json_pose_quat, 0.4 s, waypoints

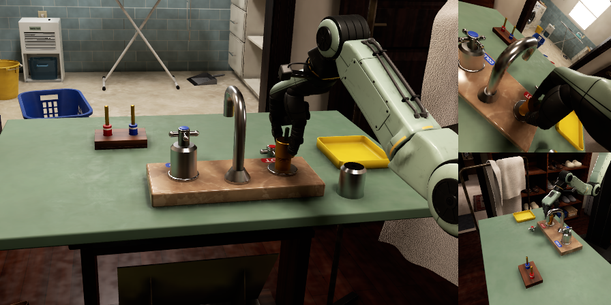R 662 -95 897, 0 0 -100, 98 -19 0, 21, tips 19 27 148, 20 80 150, 8 54 76, -13 51 68. Base. Camera -83 557 1278, 76 -53 -39, -55 -83 4
{"arm": {"position": [0.662, -0.095, 0.897], "rotation": [0.001, -0.772, -0.635, 0.000], "gripper": 0.021, "thumb": [0.019, 0.027, 0.148], "index": [0.020, 0.080, 0.150], "middle": [0.008, 0.054, 0.076], "ring": [-0.013, 0.051, 0.068]}, "base": [0.000, 0.000, 0.000]}

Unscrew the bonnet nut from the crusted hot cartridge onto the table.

{"arm": {"position": [0.663, -0.096, 0.950], "rotation": [0.001, -0.770, -0.638, 0.001], "gripper": 0.005, "thumb": [0.022, 0.054, 0.141], "index": [0.024, 0.052, 0.141], "middle": [0.008, 0.053, 0.076], "ring": [-0.013, 0.051, 0.067]}}
